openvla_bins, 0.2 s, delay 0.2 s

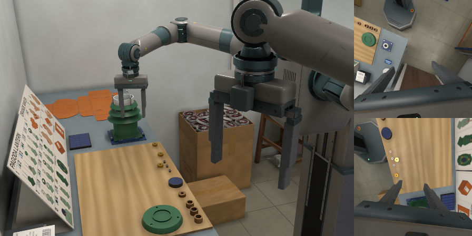R -181 -15 1519, 1 92 38, -100 0 3, 75. L 128 88 658, 2 93 38, 75 24 -62, 128. Base. Camera 770, -2 -93 -38

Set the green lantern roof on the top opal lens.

139 153 99 128 122 127 149 128 128 128 128 128 128 255 128 128 128
